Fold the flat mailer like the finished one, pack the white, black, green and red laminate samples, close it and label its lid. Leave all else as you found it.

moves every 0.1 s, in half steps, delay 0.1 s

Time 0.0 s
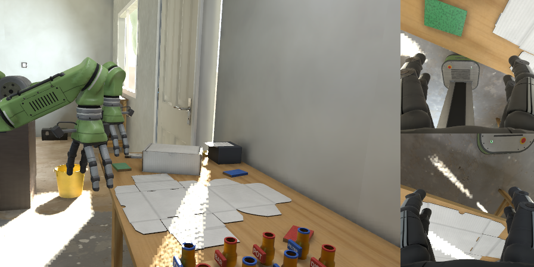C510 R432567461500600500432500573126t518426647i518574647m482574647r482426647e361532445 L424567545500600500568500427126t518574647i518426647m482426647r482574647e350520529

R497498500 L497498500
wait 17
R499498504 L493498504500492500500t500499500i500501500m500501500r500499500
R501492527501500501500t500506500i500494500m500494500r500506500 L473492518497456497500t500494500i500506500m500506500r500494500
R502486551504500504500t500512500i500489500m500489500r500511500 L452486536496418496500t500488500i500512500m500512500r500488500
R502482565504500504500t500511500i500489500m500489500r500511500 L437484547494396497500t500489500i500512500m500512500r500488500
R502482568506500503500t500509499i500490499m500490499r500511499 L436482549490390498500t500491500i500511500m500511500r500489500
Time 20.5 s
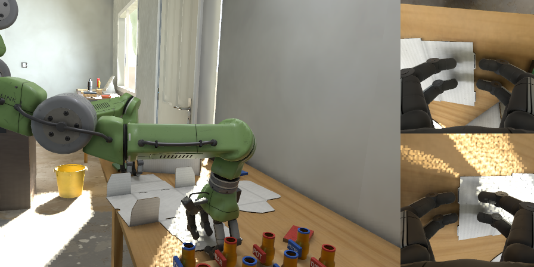C510 R508591427486597520445475580031t519476631i518523631m482523631r482477630e441522397 L444591539510597477460525588031t518524631i518477631m482477631r482523630e383534499

R493498510 L503496489
R494490506501500501500t499501501r500501500 L500490492497500500500
R494482506500500503500r500502500 L501482493t500498500r500498500
R494472506500500503500t500503500r500503499 L503472492497500503500
R491464511497500503500t500504499r500504499 L504464487499500504500t500496499r500496499
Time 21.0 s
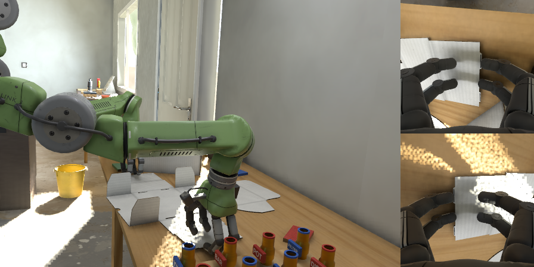C510 R507588428485597520445475580033t518474633i518523631m482523631r482474632e441521397 L445588538509597476460525588034t518526632i518477631m482477631r482526632e383533499

R489458517494502503500t500505498r500505499 L507458482501498507500r500495499
R483454525491502503500t500506498e501474516 L513454473503498509500t500494498r500494498e510492499
R478456535491504503500t500506497r500506498 L519454465501496510500
R473460546490506504500t500507497r500506498 L525460454501494510500t500493498r500494498
R467466555491506503500t500504498i500497499m500497499r500504498 L530466445503494509500t500496498i500503499m500503499r500496498
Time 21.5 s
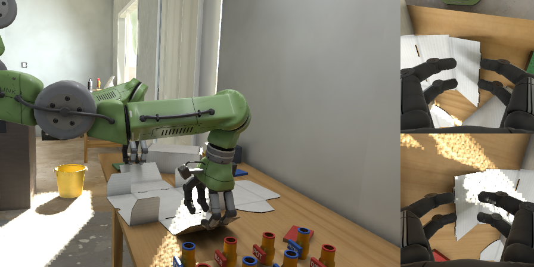C510 R504576434485598513448481584031t518476630i518523631m482523631r482477630e440516401 L448576532503598480455519587032t518524631i518477631m482477631r482524630e387529498

R464478560494508503500t500504499i500494498m500494498r500505499 L533478437500494506500t500496499i500506498m500506498r500495499
R463490562497508503500i500493497m500494497r500504499 L535490435499492504500i500507497m500506497r500496499
R465506559500508503500t500502500m500495498r500504500 L533504440499490501500t500498500m500505497r500495499
R468520553501508501500i500498499m500498499 L529518447499490499500t500499501i500501499m500501499r500498500
R473534544503508500500t500499502i500501501m500501501r500499502 L525532454499492499500t500501502i500498501m500499501r500501502
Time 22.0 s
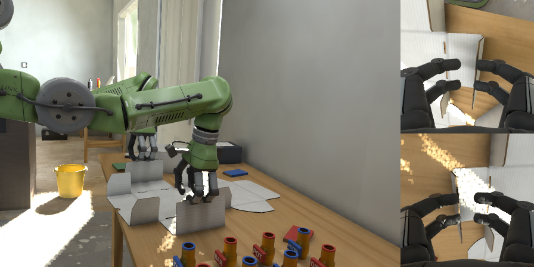C510 R497573447485598511454484587019t518482627i518517628m482517628r482484627e438516405 L456573519501598482449516584019t518518627i518484628m482483628r482517627e390529494

R480544531501508499500t500497503i500503501m500503501r500496503 L517542466500494497500t500503503i500497502m500497502r500503503
R510540496t500496502i500506502m500506502r500491505 L501540510500496497500t500501502i500500501m500500501r500502503
R540528464503502497500t500497502r500492504 L488528554t500504502i500495502m500495502r500506503
R549534452507494493500r500493503 L485534568503506492500t500503501r500506503
R540544461507488487500t500499501i500502501m500502501r500497501 L487544555507510487500t500503501r500505502
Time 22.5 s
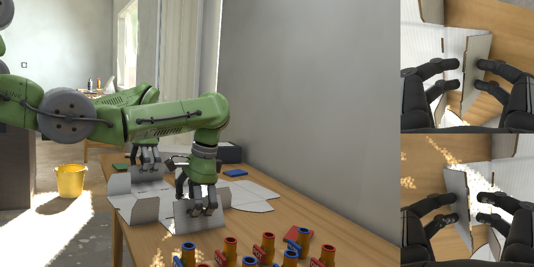C510 R501583446488598513456483588029t518477631i518522630m482522630r482476631e438521405 L458583523505598482447518583027t518522631i518479630m482479630r482522631e389534495

R520532478r500501500 L493532530506508489500t500502500i500498500r500501500
R506510492r500502499 L496510510503504494500t500501500
R499498499501500499500
Lt500499500
hold
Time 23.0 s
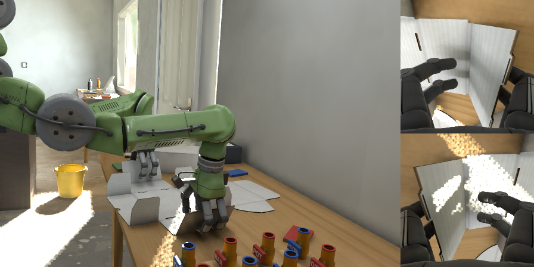C510 R504587444491598515452482586030t518477631i518523631m482523631r482477631e438523403 L457587527509598484452518586031t518524631i518477631m482477631r482523631e387536495

R499502501 L499502499
R494514506 L501514496
R490526513 L504526493
R489520517 L506520486
R487506518 L509504483
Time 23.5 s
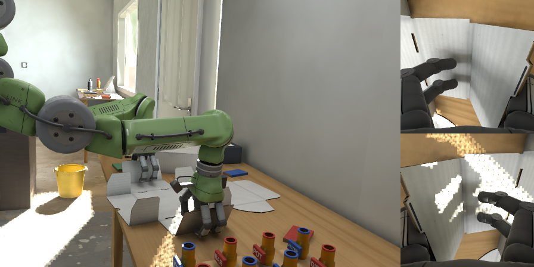C510 R503591446491598515452483586030t518477631i518523631m482523631r482477631e438524404 L458591526509598485452518586030t518523631i518477631m482477631r482523631e387537494

R490488513 L506490486
R491474508t501501499 L503476489
R491460511499500499500 L504460487501500501500
R487450518497500497500r500503499 L509448480504500501500t500498499r500498499
R481442530494500497500t500503499 L514440469506500503500r500497499
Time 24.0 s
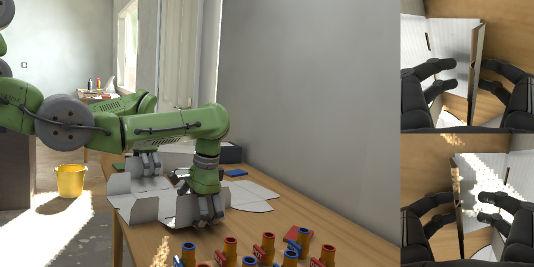C510 R501585448492599514452484586032t519475631i518523631m482523631r482475631e437523405 L459586524508599486451516586032t518525632i518477631m482477631r482525631e388536494

R474438542492500497500r500504499 L520438455507500504500t500496498
R464442558489500494500t500505498r500505499 L532444438510500507500t500495498r500495498
R463454562487500493500t500505498r500505499 L533454437511500509500t500494499
R487468518t500505499 L510468479
R517470466500500503500r500503500 L481472532500500500500t500496500r500497500
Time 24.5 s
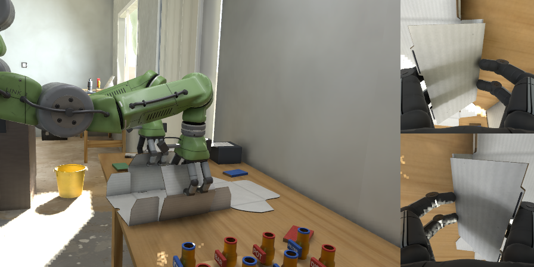C510 R495571459498600505451495587029t519478630i518523631m482523631r482479630e434518411 L465571513503600495451506587029t518522630i518477631m482477631r482522629e394530490

R529444447504500504500r500501500 L470444549496500496500r500500501
R516418462504500501500t499499500i500497500m500497500r500502501 L470418532496500499500t500501500i500503500m500503500r500499501
R487426513t500497501i500495500m500495500r500504501 L463428480496500504500t500503501i500505500m500505500r500496501
R461456560497500500500t500497501m500495500 L450458432496500510500i500505500m500505500
R448490587496500499500i500495500m500495500r500505500 L432492413496500513500i500505500m500505500r500495500
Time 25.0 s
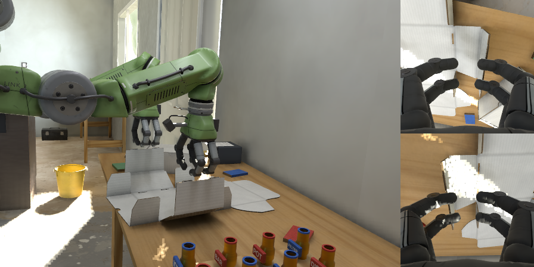C510 R496557457496600507451492587026t519477630i518519631m482519631r482482631e436511411 L456557514502600491451508587026t518522631i518481631m482481631r482518631e388521490

R448512590494500497500i500495500m500495500r500505500e490498544 L420514419496502513500t500501500i500505500m500505500r500495500
R452536586494500497500i500495500m500495500r500505500 L413526426494502514500i500505500m500505500r500495500
R455554577497500497500i500495500m500495500r500505500 L413530426493500513500i500505500m500505500r500495500
R463576562497500497500i500495500m500495500r500505500 L419542426493500513500i500505500m500505500r500495500e427502471
R471586545i500495500m500495500r500505500e496526516 L429554427491500511500i500505500m500505500r500495500e435512477
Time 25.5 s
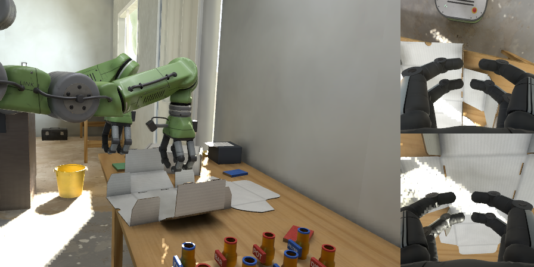C510 R485565477498600502451497587020t519477631i518513631m482513631r482489631e433513420 L437562496493599488450507586020t518523631i518487631m482488631r482512631e373520482

R484598524i500495500m500495500r500505500e496510507 L455576434491500511500i500505500m500505500r500495500e459528487
R494596508501500499500i500495500m500495500r500505500e497500500 L482586445493500507500i500505500m500505500r500495500e482536496
R500564500i500495500m500495500 L498562466i500505500m500505500r500496500e496524499
R500524497t500509498i500494496m500494496r500506496 Lt500492499i500504498m500504498r500496498
R500502497t500518493i500484488m500482487r500518487 Lt500485495i500512492m500514491r500486491
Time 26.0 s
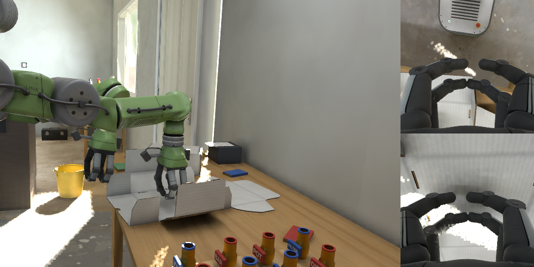C510 R483585482499600501451499587010t519479630i518505630m482507631r482494631e432517423 L429579483486598483450508586011t518522631i518495630m482493631r482507631e363526478

Rt500508500i500499500m500497499r500502499 L496498499t500491500i500501500m500503499r500497499
R499502496t500505502i500503504 Lt500494501m500502500
R501524496t500504502m500498500r500501500 L507504501500498500500t500496502m500501500r500499500
R503546497500498500500t500506501 L518510504t500495500
R503554497t500506500m500498499r500501499 L518512504t500494500
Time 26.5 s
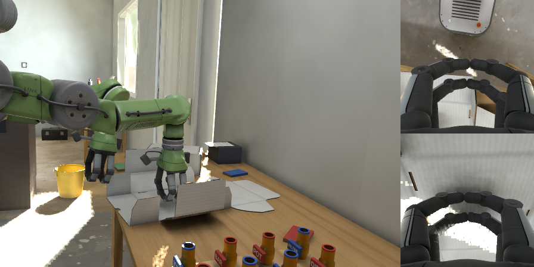C510 R483590481499600501450499587000t519490631i518504630m482507631r482494631e433518423 L431580484487598482449508586000t518510631i518496630m482493632r482506632e364526479

R501548499t500506499 L513508504t500495500
R497540494t500504497i500492495m500492495r500508495 L511504506t500498498i500503498m500504497r500496497
R496540493t500511493i500481488m500481488r500518488 L514504509499500501500t500498498i500505498m500505497r500495497
Rt500517488i500473479m500472478r500527478 L521494513497500503500
Rt500518488i500473479m500472478r500528478 L524484513499500504500
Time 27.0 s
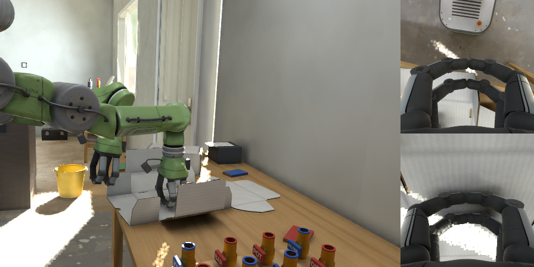C510 R484592482500600503450498587000t519493627i518504628m482506628r482495628e434519424 L433580485486597481449509585000t518508631i518495631m482494631r482506631e369527480

L531476514497500506500r500496498
Rr500528479 L538474519496500507500t500498498i500503498
L545474523496502507500
L551476526496502507500r500497498
Re497514497 L553484529494502508500t500498499m500504498e565460520
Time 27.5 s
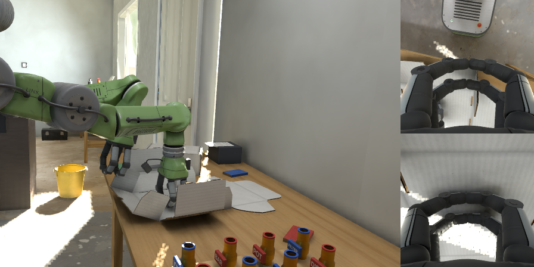C510 R484592482501600503450498587000t519494628i518504628m482506628r482495628e434519424 L441573489481596479448509585000t518508631i518496630m482494631r482505630e380520483

L556494532496502510500
L556504532496502510500t500499499m500503498r500498500
L552512530494500508500r500498500
L548520529493500510500
L544520527
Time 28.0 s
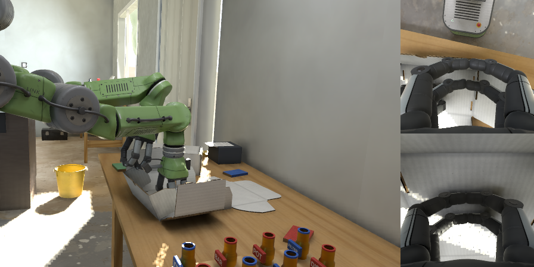C510 R484592482501600503450498587000t519494628i518504628m482506628r482495628e433520424 L454571496475594476447508585000t518509631i518496630m482493630r482505628e397513489

L534494529500500492500i500502499r500499501
L528466534509500475500
L549462544514500466500m500503498
L576480552517500466500
L596496555519500468500
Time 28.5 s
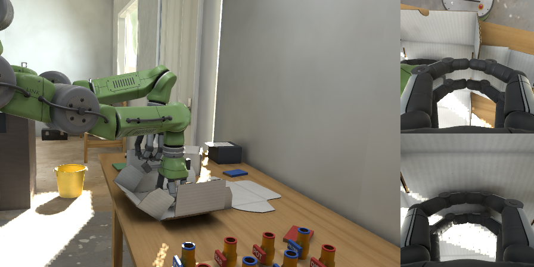C510 R484592482501600503450498587000t519494628i518504628m482506628r482495628e433520424 L466566506493598484450511586000t518509631i518496630m482493631r482506630e400516491

L601502558520500466500
L603504559519500465500
L601506558519500465500
L601506558519500465500
L600508556520498466500r500499499
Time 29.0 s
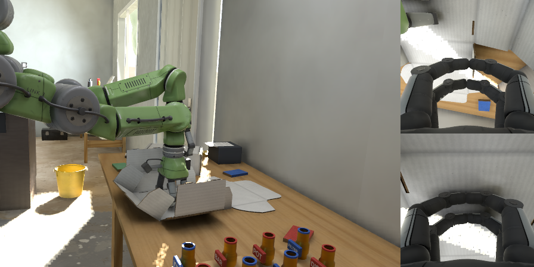C510 R484592482501600503450498587000t519494628i518504628m482506628r482495628e433520424 L492567521522598500453510588000t518509631i518496630m482493631r482506630e409520495

L587524546519498468500
L569544530517500472500
L542556512514500480500
L518552499510498487500
L499540490
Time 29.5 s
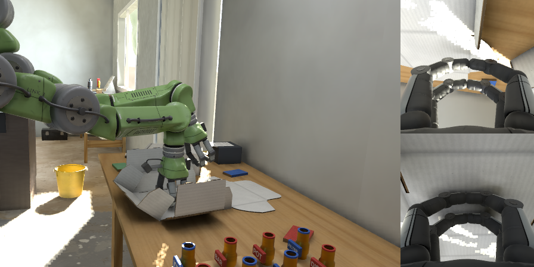C510 R484592482500600503450498587000t519494628i518504628m482506628r482495628e433520424 L507576528540591513454508588000t518509631i518496630m482493630r482506629e410524495

L490526490
L489512491
L487508493
L482500490501500499500t500496496i500506495m500507495r500494496
L478494486501500496500t500488491i500517486m500518486r500483487
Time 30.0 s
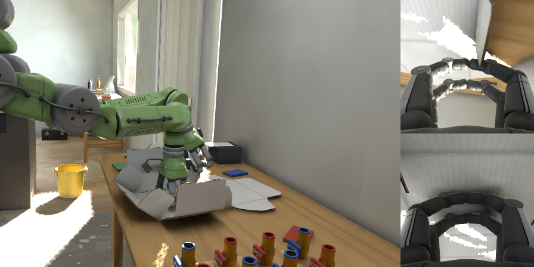C510 R484592482500600503450498587000t519494628i518504628m482506628r482495628e433520424 L505577526542589514454508588000t518508630i518496630m482494630r482506629e406528493

L472488480503500494500t500482485i500525477m500525476r500475478
L466486474501500493500i500524478m500525477r500475478
L461486471500500492500t501487490i500520483m500521483r500480483
L456488470502502490500t501491493i500515488m500516488r500485488
L452494468502502487500t501496496i500509493m500510493r500490493
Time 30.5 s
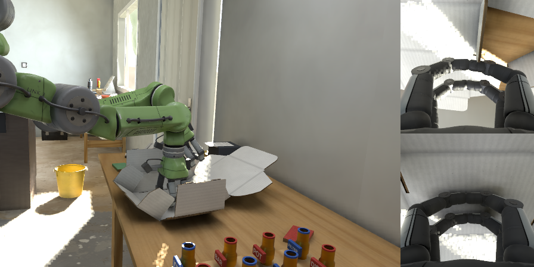C510 R484592482500600503450498587000t519494628i518504628m482506628r482495628e433520424 L497570521550585516456509589000t518507628i518497628m482495628r482505628e394533488

L449502468503502483500t500500499i500503497m500504497r500496497
L448510470504502482500t500504502i500497501m500498501r500502501
L448516470504502482500t500504502
L454524473504502484500t500496497i500507494m500509493r500492494
L461528477504502487500t500488491i500518484m500519482r500481483
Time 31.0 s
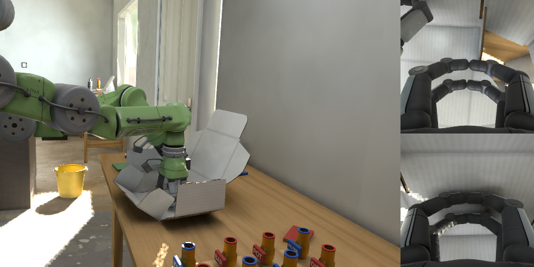C510 R484592482501600503450498587000t519494628i518504628m482506628r482495628e433520424 L484569513563575519459511591000t518509627i518495628m482493629r482506628e373540481

L473528484503500492500t500485488i500522479m500523477r500477478
R492530491 L483526489m500521480r500479481
R486492486 L493522493500500500500t501491494i500517487m500517486r500483486
R478446477499500504500 Lt501494497i500512493m500513491r500488491
R476404476503500503500i500473477r500527477 L500516500t501498500i500506497m500508495r500493495
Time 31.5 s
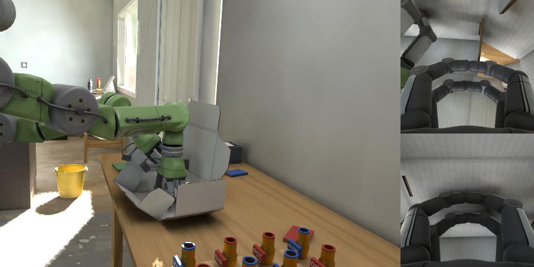C510 R482588480499600502450498587000t519494629i518503629m482506630r482496630e431520421 L480572510566572521460511591000t518508626i518496626m482494627r482506626e366541479

R472392469504500501500m500472476 Lt500498498i500507495m500508494r500492494
R461406446506500503500r500528476 Lt500501500i500503498m500505497r500495497
R458428423506500506500 Lt500510505i500489505m500490504r500510504
R480460405 Lt500507505i500491505m500493504r500508504
R505486402501500504500 Li500492505m500493504
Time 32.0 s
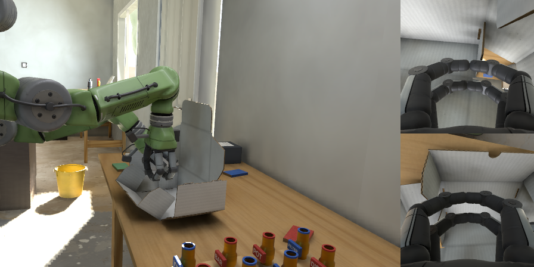C510 R474567465497600507450492586000t519494629i518503629m482506630r482496630e421516407 L480572510566572521460511591006t518512627i518491629m482489629r482511629e366541479

R512500435i500474477r500527476 Lr500504502
R506502475t499514489i500478482m500476481r500523481 Lt500501503i500499501m500499501r500501501
Rt500509492i500483487m500482486r500517486 Lt500500503i500501500m500501500
Rt500505495i500489492m500487491r500512491 Lt500501501i500502497m500502497r500499498
Rt500501498i500496496m500494495r500505495 Lt500494497i500514489m500514489r500486490
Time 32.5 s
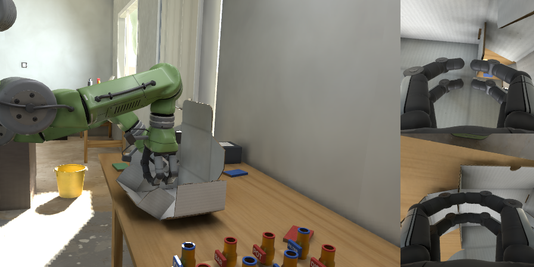C510 R476568457496600507451492586000t519492629i518503629m482505630r482495629e420517403 L480572510566572521460511591006t518511627i518489630m482488630r482514630e366541479

Rt500497500i500502500m500500499r500499499 Lt500488492i500524481m500524481r500476482
Ri500503500m500500499 Lt500486492i500523482m500523482r500476482
Lt500490495i500517488m500517489r500483489
Rt500502499i500497498m500496497r500504497 Lt500493497i500513492m500513493r500487493
Rt500511494i500485490m500485489r500515489 Lt500496499i500508496m500508497r500492497
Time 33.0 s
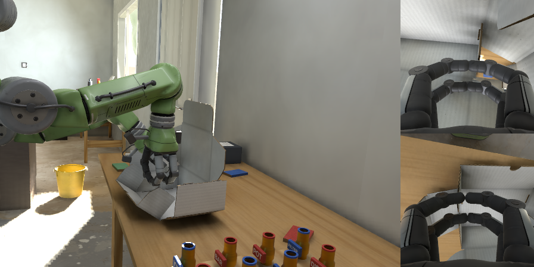C510 R476568457496600507451492586000t519490629i518505628m482507629r482493629e420517403 L480573510566572521460511591000t518507625i518496625m482495625r482507626e366541479

Rt500500502i500502503m500502502r500498502 Lt500500501i500503499m500503499r500497499
Rt500500502i500504503m500503502 Lt500504503i500497502m500497502r500502502
R500510503500506500500m500503502 Lt500506504i500495504m500495504r500505503
R501520507500510500500t500502501 Lt500503502i500498501m500499501r500501500
R503524506500510500500t500502500m500499500r500501500 Lt500494497i500512492m500512492r500488492
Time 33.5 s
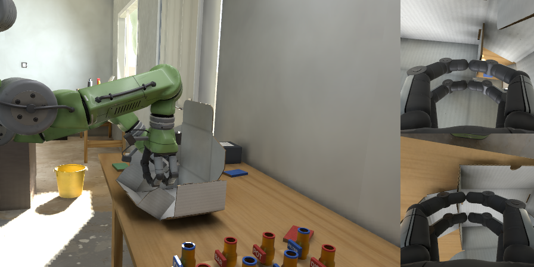C510 R476570457496600507454492588000t519491630i518507630m482508630r482492631e420518404 L480572510566572521460511591001t518509627i518492628m482492628r482510628e366541479

R506522506t500505495i500491493m500492493r500508493 Lt500486492i500523482m500523482r500478483
R513516507t500512489i500480484m500481484r500519484 Lt500486491i500522482m500521482r500479483
R521512513t500515487i500474476m500475477r500525476 Lt500489493i500519485m500519485r500481486
R531512520t500514490i500476480m500477481r500523480 Lt500492496i500514490m500514490r500486491
R537514523t499512491i500477482m500479483r500521482 Lt500496498i500509494m500509494r500491495
